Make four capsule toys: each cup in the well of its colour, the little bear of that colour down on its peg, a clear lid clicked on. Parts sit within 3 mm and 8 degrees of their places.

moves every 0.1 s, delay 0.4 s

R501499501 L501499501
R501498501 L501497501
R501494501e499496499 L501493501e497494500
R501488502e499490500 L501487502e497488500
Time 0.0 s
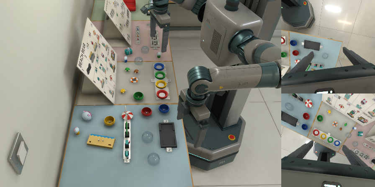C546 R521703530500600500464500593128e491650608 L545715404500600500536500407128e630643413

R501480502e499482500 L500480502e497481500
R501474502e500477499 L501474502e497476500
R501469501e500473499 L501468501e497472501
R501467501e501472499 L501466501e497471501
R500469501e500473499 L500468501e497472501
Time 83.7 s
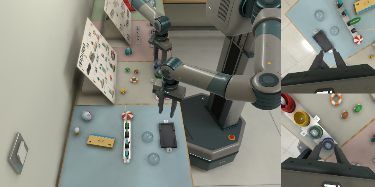C546 R528761559500600500437500578052e487681632 L529739446500600500410500543042e601657403

hold
hold
hold
hold
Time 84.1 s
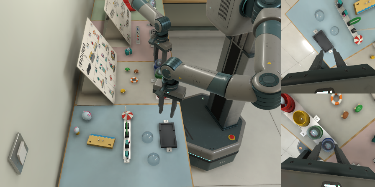C546 R528762559499600500437499578053e487681632 L529739446500600500410500543042e601657404

R501504501
R501500501500500500515
R501499501
hold
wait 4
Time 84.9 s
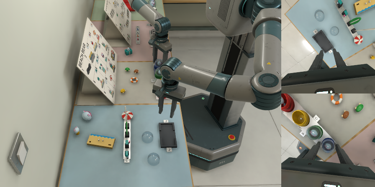C546 R528763559500600501437499578068e487682632 L529739446500600500410500543042e601657403

R500489501 L491502495500503500530
R500478502 L480505488500506500500
R495464508499503500500 L466510479500511500500
R490456516500507499500 L456515472500516500500
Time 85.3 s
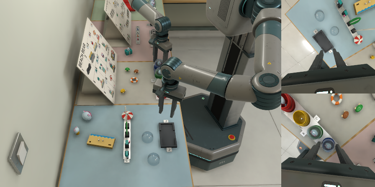C546 R528762559500600500437499578068e487681632 L529739446500600500410500543042e601657403

R480451527500512499500 L454523471499518501500e467509513
R474449537500516500500 L459530474499518501500
R469449544500520500500 L472532482499515501500
R468449548500522500500 L484529490499511501500
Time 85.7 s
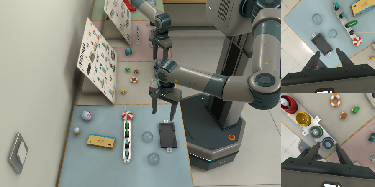C546 R527756560499600500438500578068e486678633 L524741442500600500413500548072e598658405

R468451550500524500500 L494519496
R470451552500524500500e526462566
R472452553501524500500e529464562 L500503500
R474453552501522500500e532466559
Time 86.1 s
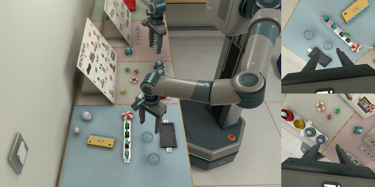C546 R518737572500600500454500589068e487662654 L509751433501600501425500566072e587662409

R477457548501519500500e532476551
R481461543500515500500e531481543 Le498500501
R487470535500511500500
R491478526500507500500
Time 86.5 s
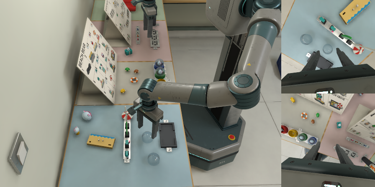C546 R509723587500600499477500597068e494652671 L508755432500600500427500569072e587664410

R496487516
hold
hold
R501499500501500500500
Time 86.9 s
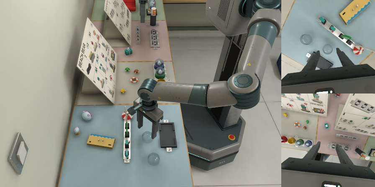C546 R501709603500600499498501600068e507644690 L508755432500600500427500569072e586664410

hold
hold
hold
hold
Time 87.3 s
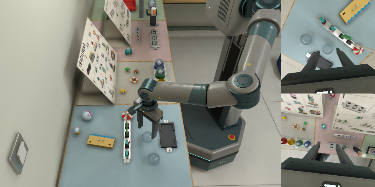C546 R500707606500600499500501600068e509644691 L508755432500600500427500569072e586664410

L502499499
hold
R501499499
hold
hold
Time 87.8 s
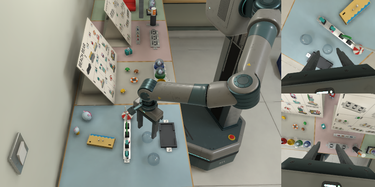C546 R500707606500600500500500600068e508643691 L508755432500600500427500569072e587664410

hold
L502508501
L504517501
L504525501
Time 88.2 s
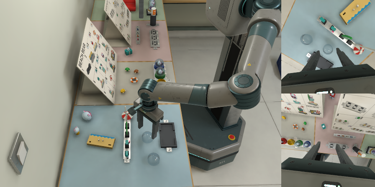C546 R500707606500600500500500600068e508643690 L508755432500600500427500569072e587664410

L503527501
L502524501
L501518501
L501511500
hold
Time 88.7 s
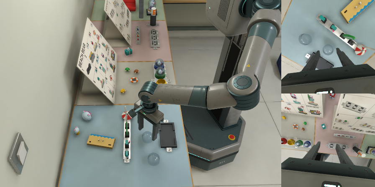C546 R500707606500600500500500600068e508643690 L509761432500600500427500569072e586667411

hold
L500499501500500501472
hold
L501499500
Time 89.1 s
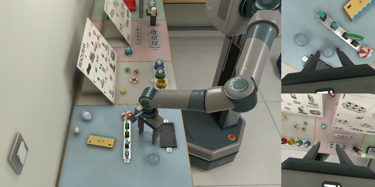C546 R500707606500600500500500600068e508643690 L509767432500600500427500569072e586670411

L501499500500500500500
hold
hold
L501489500
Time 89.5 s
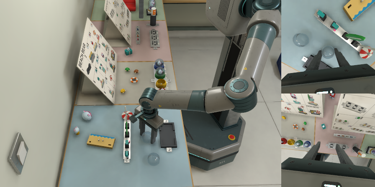C546 R500707606500600500500500600068e508643690 L509767432500600500427500569050e586670411

L501477500e500486497
L501462501
L503453504
L506452515
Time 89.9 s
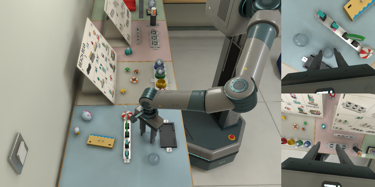C546 R500707606500600500500500600068e508643690 L509767432500600500427500569048e586670411

L509457528
L514469546
L518480560
L522490570e484499507
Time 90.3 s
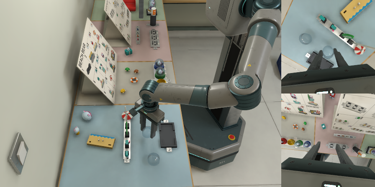C546 R500707606500600500500500600068e508643690 L509753434499600500427499569049e588663409

L523495574
L523498576
L523499576
L523500576
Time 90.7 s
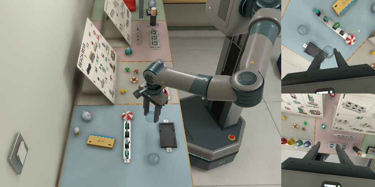C546 R500707606500600500500500600068e508643690 L513745448499600499427500569049e588660409

L523500574
L521500568
L519499560
L515500547
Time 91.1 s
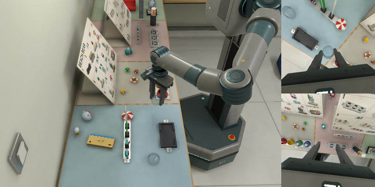C546 R500707606500600500500500600068e508643690 L522745476499600499427500569049e577663414

L512501534
L507501520
hold
hold
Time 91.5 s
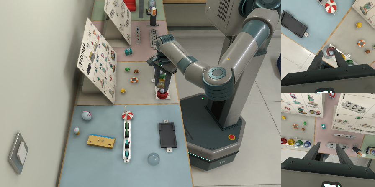C546 R500707606500600500500500600068e508643690 L527745496499600499427500569049e568666421

hold
hold
hold
hold
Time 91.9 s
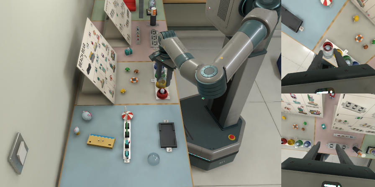C546 R500707606500600500500500600068e508643690 L529745503500600500427500569049e563668426

hold
L501499499
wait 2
L501509498e501502500
L501519497
L501529497
L501532498
L501528499
L501522500
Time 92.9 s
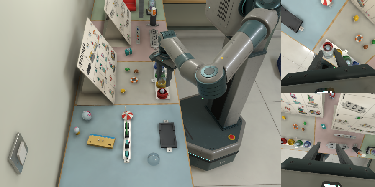C546 R500707606500600500500500600068e508643690 L529747502500600500427500569049e563669426

L502515500
L501511500
L501510500
L501510500
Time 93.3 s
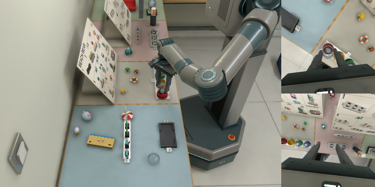C546 R500707606500600500500500600068e508643690 L529757502500600500427500569050e564675426

L501511499
L501511499
L501512499
R500500499
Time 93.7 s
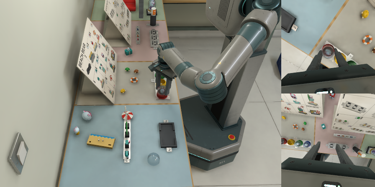C546 R500707606500600500500500600068e508643690 L529761502500600500427500569052e565677427

hold
hold
hold
L501504498
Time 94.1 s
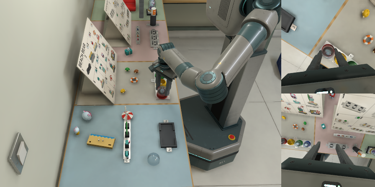C546 R501707606500600500500500600068e508643690 L529762502499600500427500569053e565677427

L501500498500500500515
L501499498
hold
hold
hold
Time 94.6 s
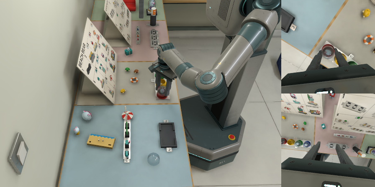C546 R500707606500600500500500600068e508643690 L529762502500600500427500569058e565677427

hold
hold
hold
L501490500
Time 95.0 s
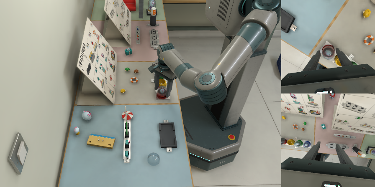C546 R500707606500600500500500600068e508643690 L529762502500600500427500569068e565677427

L501480500
L501468500
L501462500
L501464499
L502470500
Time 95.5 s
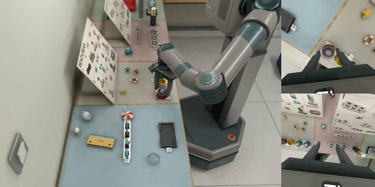C546 R500707606500600500500500600068e508643690 L529760502500600500427500569068e565676427

L501481499
hold
hold
hold
